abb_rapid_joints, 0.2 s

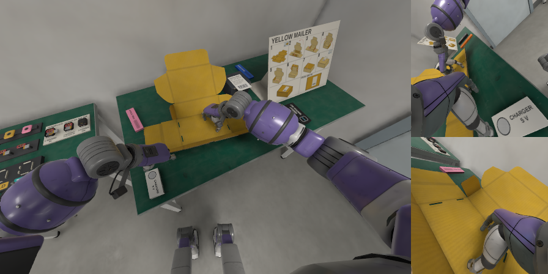R joints 63 31 -58 92 40 -55 13, 527 -57 796, -1 0 -100, 80 60 0, 48, tips 15 4 123, 15 90 124, 6 44 74, -10 40 66. L joints 25 51 -30 136 41 -69 -17, 333 146 838, 14 19 -97, -42 90 12, 57, tips 15 3 124, 15 -96 125, 6 -44 74, -10 -40 66. Torso joints 447. Base. Head -4 59. Camera 145 -5 1316, 52 -4 -86, -7 -100 0
T_ROB_R: MoveAbsJ [62.8,30.9,-57.5,92.1,40.4,-55.3,13.3], vmax, fine, tool0;
T_ROB_R: g_MoveTo 47.5;
T_ROB_R: Set_thumb [14.8,4.3,122.8];
T_ROB_R: Set_index [14.9,89.9,123.7];
T_ROB_R: Set_middle [6.5,43.7,73.8];
T_ROB_R: Set_ring [-9.9,40.2,66.1];
T_ROB_L: MoveAbsJ [25.2,51.0,-30.0,136.4,41.2,-69.5,-16.8], vmax, fine, tool0;
T_ROB_L: g_MoveTo 57.4;
T_ROB_L: Set_thumb [14.9,2.5,124.5];
T_ROB_L: Set_index [15.5,-96.0,124.9];
T_ROB_L: Set_middle [6.1,-43.8,74.3];
T_ROB_L: Set_ring [-10.2,-40.5,65.9];
Set_torso [447.2];
Set_base [0.0,0.0,0.0];
Set_head [-4.0,58.9];

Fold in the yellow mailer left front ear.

T_ROB_R: MoveAbsJ [63.4,29.6,-58.5,89.6,40.8,-56.5,12.7], vmax, fine, tool0;
T_ROB_R: g_MoveTo 53.8;
T_ROB_R: Set_thumb [14.4,4.9,122.8];
T_ROB_R: Set_index [15.7,101.3,122.6];
T_ROB_R: Set_middle [6.5,44.0,73.6];
T_ROB_L: MoveAbsJ [26.1,50.5,-30.6,130.4,42.8,-65.6,-20.6], vmax, fine, tool0;
T_ROB_L: Set_thumb [15.0,2.2,124.2];
T_ROB_L: Set_index [15.4,-95.8,125.0];
T_ROB_L: Set_middle [6.1,-43.8,74.8];
T_ROB_L: Set_ring [-10.2,-40.5,65.6];
Set_base [0.0,0.1,0.0];
